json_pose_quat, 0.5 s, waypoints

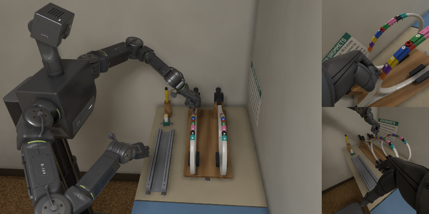R 317 -21 288, -44 41 -80, 74 67 -6, 81, tips 13 -10 103, 18 89 104, 3 90 105, -11 90 102, -24 88 86. L 521 338 268, 0 0 -100, -100 -8 0, 0, tips 17 -37 68, 15 -38 104, 5 -37 62, -9 -34 56, -18 -33 50. Base. Camera 683 -836 1097, -23 80 -56, 97 22 -8
{"right": {"position": [0.317, -0.021, 0.288], "rotation": [0.299, -0.391, -0.864, -0.102], "gripper": 0.081, "thumb": [0.013, -0.010, 0.103], "index": [0.018, 0.089, 0.104], "middle": [0.003, 0.090, 0.105], "ring": [-0.011, 0.090, 0.102], "little": [-0.024, 0.088, 0.086]}, "left": {"position": [0.521, 0.338, 0.268], "rotation": [0.000, -0.736, 0.677, -0.001], "gripper": 0.000, "thumb": [0.017, -0.037, 0.068], "index": [0.015, -0.038, 0.104], "middle": [0.005, -0.037, 0.062], "ring": [-0.009, -0.034, 0.056], "little": [-0.018, -0.033, 0.050]}, "base": [0.000, 0.000, 0.000]}

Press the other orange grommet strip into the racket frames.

{"right": {"position": [0.315, -0.021, 0.288]}, "left": {"position": [0.520, 0.334, 0.252], "rotation": [-0.001, -0.736, 0.677, 0.000], "index": [0.014, -0.040, 0.105], "middle": [0.006, -0.037, 0.063], "ring": [-0.009, -0.034, 0.055]}, "base": [0.000, 0.000, 0.001]}
